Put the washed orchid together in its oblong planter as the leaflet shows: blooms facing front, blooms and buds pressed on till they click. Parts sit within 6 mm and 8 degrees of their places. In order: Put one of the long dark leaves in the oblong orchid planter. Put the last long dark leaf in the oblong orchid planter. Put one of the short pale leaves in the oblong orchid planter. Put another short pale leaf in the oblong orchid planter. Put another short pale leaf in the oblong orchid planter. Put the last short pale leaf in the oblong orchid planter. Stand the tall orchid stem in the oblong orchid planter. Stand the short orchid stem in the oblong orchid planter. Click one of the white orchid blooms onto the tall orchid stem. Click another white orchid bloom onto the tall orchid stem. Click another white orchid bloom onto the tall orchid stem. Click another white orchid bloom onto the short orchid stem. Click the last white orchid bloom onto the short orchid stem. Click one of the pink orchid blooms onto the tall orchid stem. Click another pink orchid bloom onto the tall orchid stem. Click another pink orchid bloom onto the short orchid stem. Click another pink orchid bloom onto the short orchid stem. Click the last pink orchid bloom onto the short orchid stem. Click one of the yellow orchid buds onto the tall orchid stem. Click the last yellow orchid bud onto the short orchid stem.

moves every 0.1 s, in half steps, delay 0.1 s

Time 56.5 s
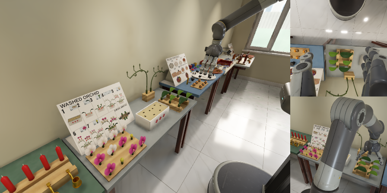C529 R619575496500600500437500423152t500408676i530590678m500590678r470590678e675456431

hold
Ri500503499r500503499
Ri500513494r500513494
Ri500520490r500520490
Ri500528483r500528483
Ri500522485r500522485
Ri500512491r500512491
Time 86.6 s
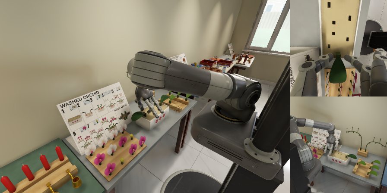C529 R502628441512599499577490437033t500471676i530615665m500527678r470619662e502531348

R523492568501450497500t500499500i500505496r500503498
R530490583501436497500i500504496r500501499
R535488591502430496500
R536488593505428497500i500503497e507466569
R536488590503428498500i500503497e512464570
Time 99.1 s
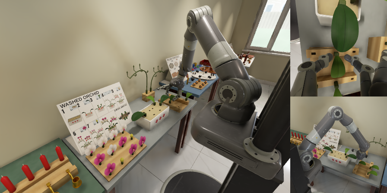C529 R557639503471596499428478565034t500470676i530625657m500528678r470625657e564497441

R499528498t500504500m500494500
R499530498t500504500m500495500
R500526500t500504500m500496500
R500516500t500504500m500495500
R500508500t500504500m500495500
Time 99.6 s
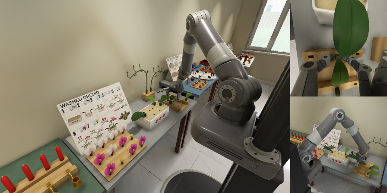C529 R557646502470595499428478566019t500476676i530625657m500519678r470625657e564501445

Rt500504500m500495500
Rt500499500m500498499
Rt500510496i500497503m500482492r500496503
Rt500521491i500493506m500466482r500493506
Rt500529486i500493506m500457474r500493506
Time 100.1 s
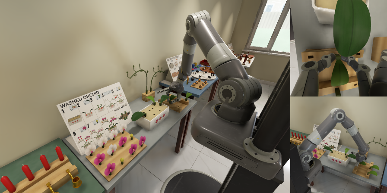C529 R557646502470595499428478565013t500479675i530623658m500515677r470623658e564501445

R500498500t500526488i500492506m500462478r500492506
R500482500t500521491i500492506m500469484r500492506
R500464500t500515494i500492506m500476489r500492505
R502454499i500492505r500492505
R503454498500504500500t500518492i500492505m500472486r500492505
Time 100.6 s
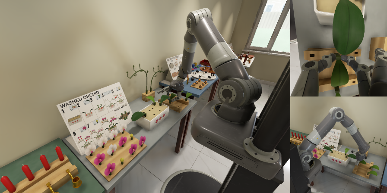C529 R557641502470595499428478565012t500480675i530611668m500515677r470611667e564499443

R508466498500512500500t500521491i500492505m500467483r500492505
R515480493502522499500t500517494i500492505m500474488r500492505
R528480481501540497500t500514495i500493504m500478490r500491504e491472466
R534472467500556496500t500517493i500497501m500474487r500491504
R523460449500566496500t500520491m500470484
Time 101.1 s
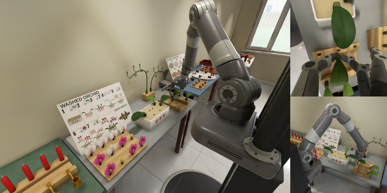C529 R562633499472596507446478581012t500480675i530599675m500515677r470598674e564491436

R507454435499568494500t500523489i500499500m500466481
R487460433499560494500t500526487i500497501m500462478r500499501
R471472438498550497500t500529486i500496501m500459475
R465478442496544498500i500496501
R458482446496540498500t500528486
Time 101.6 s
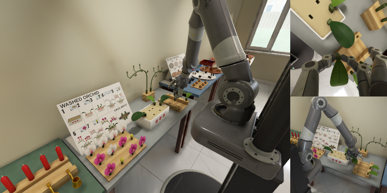C529 R560623483483597519498480598011t500480675i530595676m500515677r470594677e559478414

R448488450498538497500e480482440
R443492453498538497500e484486447
R441494454497538499500e478492448
R437502454498538501500e470502451
R432508455499538503500e462508453
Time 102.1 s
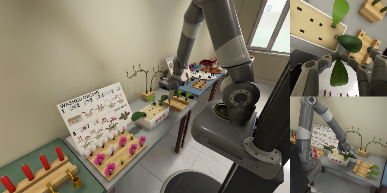C529 R546620469492597522534482592011t500480675i530594676m500515677r470594677e553473397

R436510460501540502500e451514450
R441514461501540502500e439522446
R450520468501534502500e440528452
R472524482501522502500e460524480
R492520495e482512502
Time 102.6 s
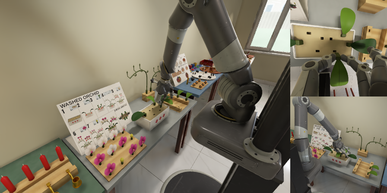C529 R530624459499597525563482575011t500480675i530594676m500515677r470594677e539478383

R500510500500502500500t500527487m500460477e497504507
Rt500522490i500498501m500467483r500498501e502500503
Rt500517493i500494503m500475488r500494502
Rt500512495i500496502m500481492r500496501
Ri500512494r500514493
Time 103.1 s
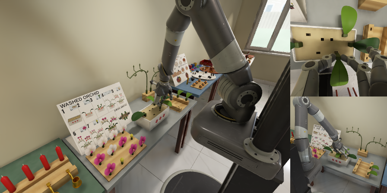C529 R530626459500597525565481574011t500480675i530591678m500515677r470591678e537480383

Ri500518491r500518491
Ri500518491r500518490
Rt500513495i500517489r500517489
Ri500517488r500516489
Ri500514489r500512491
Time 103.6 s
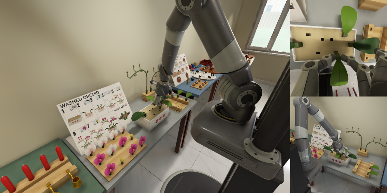C529 R530626459499597525565481574012t500480675i530613666m500515677r470614665e537480383

Ri500510492r500510492
hold
hold
hold
R500502500
R498506501
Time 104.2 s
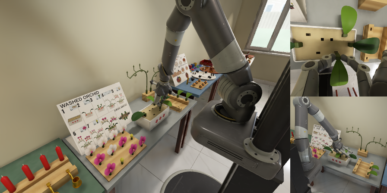C529 R530626459499597525565481574012t500480675i530626656m500515677r470627655e537480383

R498508501
R500510500
R500510500
R500508500
R500508500
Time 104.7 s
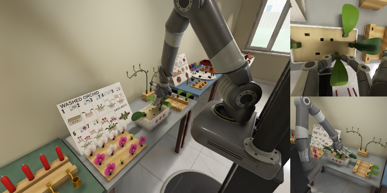C529 R530629459500597525565481574012t500480675i530626656m500515677r470627655e536481385

R500510500499500503500
R501510502498500504500
R502508503497498502500
R501508502497498502500
R501510502498498504500
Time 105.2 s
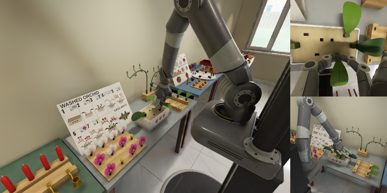C529 R530632459498597523565484575012t500480675i530626656m500515677r470627655e537481390

R501510502498500504500
R503510501
R500510500
R500510500
R500510500
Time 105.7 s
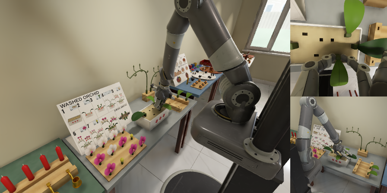C529 R530635459496598522565486575012t500480675i530626656m500515677r470627655e539481395

R500510500
R500506500
R500504500
hold
hold
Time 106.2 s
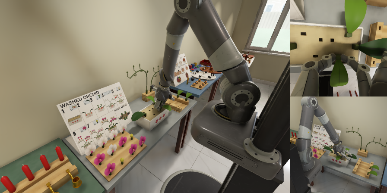C529 R530636459496597522565486575012t500480675i530626656m500515677r470627655e539482397

R500500500t500508497m500488495
R500498500t500501500m500498500
Rt500499500m500501500
Rt500498500m500502500
Rt500497500m500503500
R498496501t500494500m500508500
R500484500t500491500i500499501m500509500r500499501
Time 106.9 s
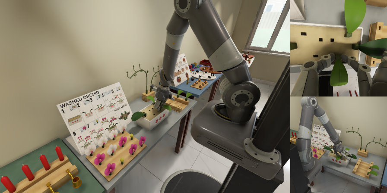C529 R530636459496597522565486575017t500477675i530626656m500518678r470627655e539482397

R500470500t500495500
R500460500m500504500r500499501
R503460505500498500500r500499501
R511464519500490500500
R521470539497480499500
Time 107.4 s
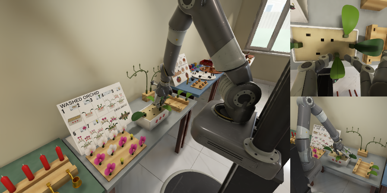C529 R530628460495597522564486575033t500470676i530625656m500527678r470626656e541478390

R536466562496466498500
R549462580495454496500
R557466585495450496500
R559478581495452496500
R561490580495452496500
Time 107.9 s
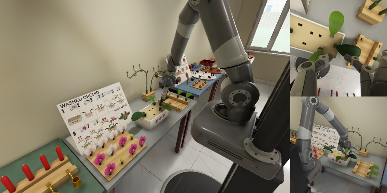C529 R540618477491598516534488593033t500470676i530625656m500527678r470625657e552475401

R563500583497450495500e518526576
R565510587499448494500
R566522589499446494500
R567534590500444493500
R565542591501444495500
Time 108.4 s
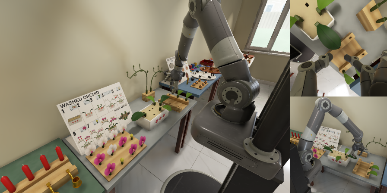C529 R558619500491599508485491598033t500470676i530625657m500527678r470625657e559483423

R559548586504446495500
R558550579504446495500
R549548569504450495500
R536542555505458497500
R525532536505468497500
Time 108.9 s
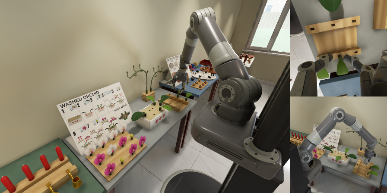C529 R574633523493600504437492577033t500470676i530625656m500527678r470625657e570499446

R515522521505478497500
R507512512503488498500
hold
hold
hold
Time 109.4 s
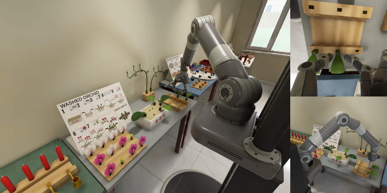C529 R579638529494600505423492564033t500470676i530625657m500527678r470625657e573505451

hold
hold
R500510500t500504500m500496500
R500522500
R500530500t500504500m500496500
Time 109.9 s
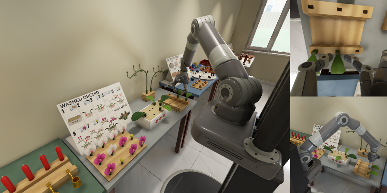C529 R578640529494600505423492564030t500472676i530625657m500525678r470625657e573505451

R500530500501498502500t500504500m500496500
R501524502t500504500m500496500
R500516500500500500500t500504500m500496500
R499508498t500504500m500496500
Rt500504500m500496500
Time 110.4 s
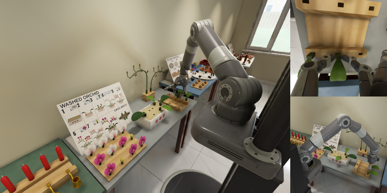C529 R578646529493600505423492563019t500478676i530625657m500520678r470625657e574510454

Rt500504500m500496500
Rt500504499i500499501m500493498r500499501
Rt500515494i500495504m500476489r500496503
Rt500525488i500493506m500462478r500493506
R500496500t500529485i500493506m500458474r500492506
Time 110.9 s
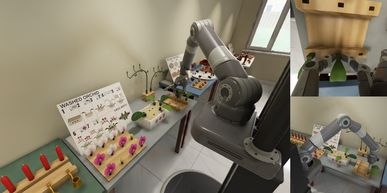C529 R579646529493600505423492563012t500480675i530622659m500516677r470622659e574510454

R500484500t500529485i500492506m500458475r500492506
R500470500i500492506r500492506
R500456500i500492506r500492505
R498450497500502500500t500528486i500492505r500492505
R491454489500510500500i500492505r500492505e483472475
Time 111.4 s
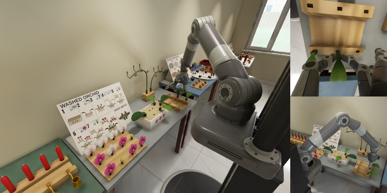C529 R578638529493600506423491563011t500482675i530611668m500516677r470610668e574506452

R484462477500518500500i500493504r500492505
R468454459499528498500i500492504r500492505
R457440442499538498500r500493504
R446434427499544498500i500494503
R439438420499546498500i500495502
